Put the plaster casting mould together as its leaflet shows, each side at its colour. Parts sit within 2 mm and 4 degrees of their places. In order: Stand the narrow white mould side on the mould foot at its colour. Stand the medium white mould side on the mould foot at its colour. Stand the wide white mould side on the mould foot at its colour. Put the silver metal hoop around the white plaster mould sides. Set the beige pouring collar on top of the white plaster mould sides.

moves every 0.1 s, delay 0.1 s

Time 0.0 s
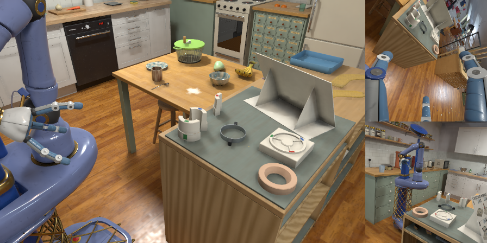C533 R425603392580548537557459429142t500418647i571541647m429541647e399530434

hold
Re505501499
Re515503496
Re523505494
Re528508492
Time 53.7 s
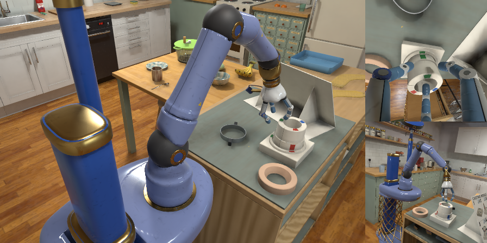C533 R588639473528596508585472545063t500460647i534519647m466519647e524540414

R448507523508530511500t500482500i516510500m483510500
R452518525505531513500t500482500i516510500m483510500
R460529526501530515500t500483500i517510500m484510500
R469535525498528516500t500487499m488507499
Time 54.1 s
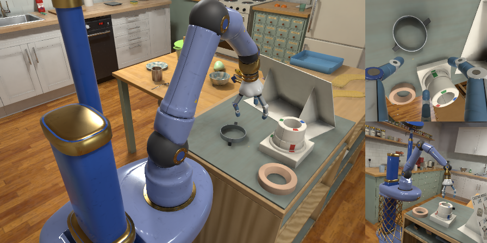C533 R565642483516598508599484498113t500435647i555532647m444532647e518540421

R477536520496521513500t500491499
R483533515497514509500
R489527508498507505500t500498500
R496521503t500501500
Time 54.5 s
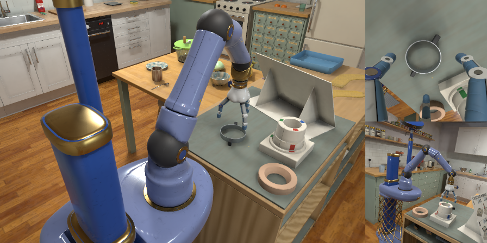C533 R555657491501600500596499471134t500424646i564537647m435538647e524548432

R500513500e507505503
R501507500t500501500
R500503500
hold
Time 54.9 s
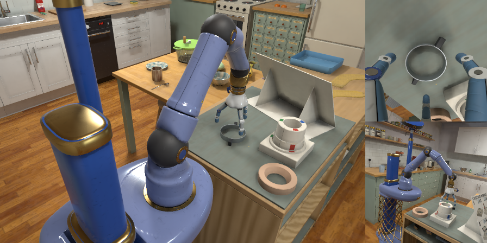C533 R555661491500600500595500470134t500425646i564537647m435538646e525550433

hold
hold
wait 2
R501507498
R501515497
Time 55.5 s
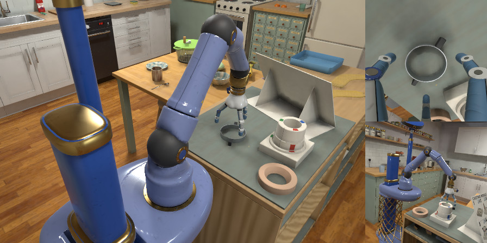C533 R555662491500600500595500470134t500425646i564537647m435538646e526550434

R501521498
R500521499t500503500i499499499m503498500
R500519500500500499500t500505500i497498499m505497500
R500514500t500505500
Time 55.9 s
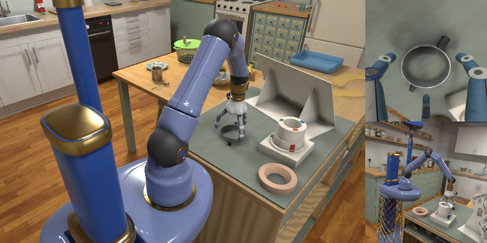C533 R555671490500600500595500470131t500426646i564537647m437537647e528554437

R500508500i496497500m504497500
Rt500502500i495497500m504497500
Rt500502500i495497500m505497500
Rt500503500i495497500m505497500
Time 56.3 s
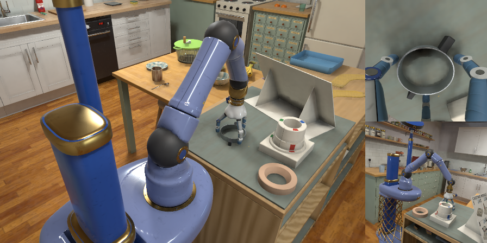C533 R555674490500600500595499470121t500431647i560534646m441534646e528555438

Rt500503500i495497500m505497500
Rt500503500i495497500m505497500
Rt500503500i499500500m505497500
Rt500501501i496498501m503498501
Rt500506501i490494501m509495501
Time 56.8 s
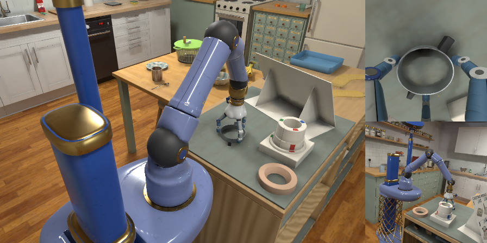C533 R555673490501600500595499470110t500434647i554531646m448530647e528555438

Rt500511501i484490501m515492500
Rt500512501i483490500m516491500
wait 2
R500493500
R500486500
R503475498
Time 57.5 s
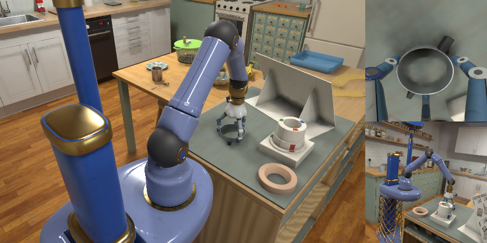C533 R555672490501600500595499470109t500435647i554531647m448529647e528554437

R507466496
R517458493
R527454489
R535452485
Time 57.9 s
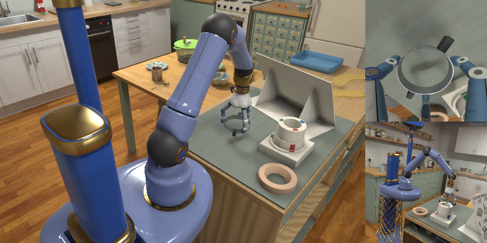C533 R562655487501600500596499470109t500435647i554531647m448529647e526547429

R539452483499501501500
R541454481499504501500
R543459480500508500500
R546469475500519500500
